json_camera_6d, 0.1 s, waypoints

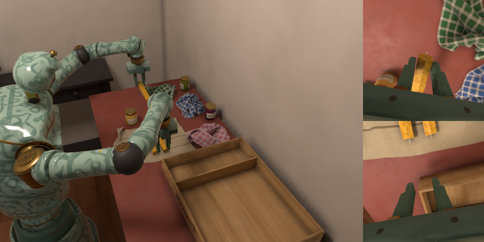R -73 106 1195, 1 81 59, 93 -22 28, 31. L -216 -196 1554, 1 80 60, 94 -22 28, 27. Base. Camera 906, -1 -80 -60
{"right": {"position": [-0.073, 0.106, 1.195], "rotation": [-0.358, -0.548, 0.756, 0.933, -0.223, 0.281], "gripper": 0.031}, "left": {"position": [-0.216, -0.196, 1.554], "rotation": [-0.352, -0.556, 0.753, 0.936, -0.219, 0.276], "gripper": 0.027}, "base": [0.000, 0.000, 0.000]}

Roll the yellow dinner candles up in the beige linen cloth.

{"right": {"position": [-0.073, 0.106, 1.196], "rotation": [-0.358, -0.547, 0.757, 0.934, -0.223, 0.281], "gripper": 0.031}, "left": {"position": [-0.203, -0.159, 1.518], "rotation": [-0.352, -0.555, 0.754, 0.936, -0.219, 0.275], "gripper": 0.021}, "base": [0.000, 0.000, 0.000]}
